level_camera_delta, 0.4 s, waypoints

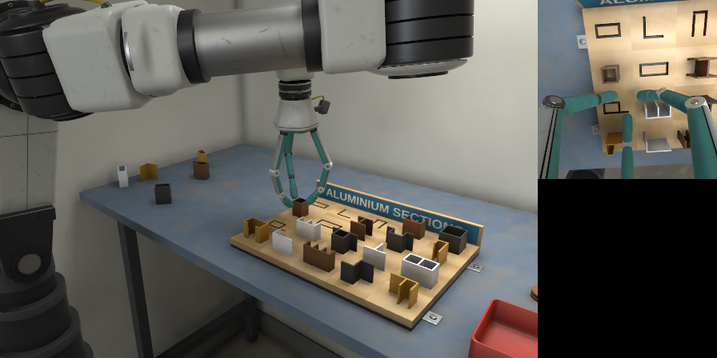R 52 341 797, 3 100 3, 23 2 -97, 32, tips 0 -22 200, 19 11 200, -20 12 199. Base. Camera 1217, -1 35 94, 100 2 0

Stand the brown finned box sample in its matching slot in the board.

R401500634499503501499t500501500i500500500m499500500 B500500500
